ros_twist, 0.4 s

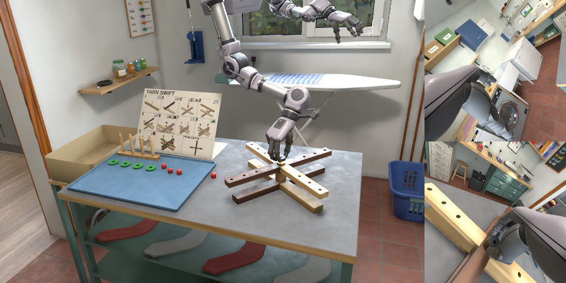R 416 -376 121, 1 0 -100, -31 -95 0, 23, tips 15 27 124, 22 65 125, 5 65 125, -12 42 56, -28 39 51. L 419 318 436, 42 2 -91, -80 47 -36, 96, tips 15 12 123, 26 -105 124, 5 -106 125, -16 -106 122, -40 -102 103. Base. Camera 886 -1393 691, -56 72 -41, 81 58 -7

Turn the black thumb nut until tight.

right_twist: {linear: {x: 0.000, y: -0.003, z: -0.001}, angular: {x: 0.01, y: 0.02, z: -1.86}}
right_gripper: {position: 0.008}
right_thumb: {thumb_x: 0.000, thumb_y: 0.000, thumb_z: 0.000}
right_index: {index_x: 0.000, index_y: 0.000, index_z: 0.000}
right_middle: {middle_x: 0.000, middle_y: 0.000, middle_z: 0.000}
right_ring: {ring_x: 0.000, ring_y: 0.000, ring_z: 0.000}
right_little: {little_x: 0.000, little_y: 0.000, little_z: 0.000}
left_twist: {linear: {x: 0.000, y: 0.000, z: 0.000}, angular: {x: 0.00, y: 0.00, z: 0.00}}
left_gripper: {position: 0.096}
left_thumb: {thumb_x: 0.000, thumb_y: 0.000, thumb_z: 0.000}
left_index: {index_x: 0.000, index_y: 0.000, index_z: 0.000}
left_middle: {middle_x: 0.000, middle_y: 0.000, middle_z: 0.000}
left_ring: {ring_x: 0.000, ring_y: 0.000, ring_z: 0.000}
left_little: {little_x: 0.000, little_y: 0.000, little_z: 0.000}
cmd_vel: {linear: {x: 0.000, y: 0.000}, angular: {z: 0.000}}
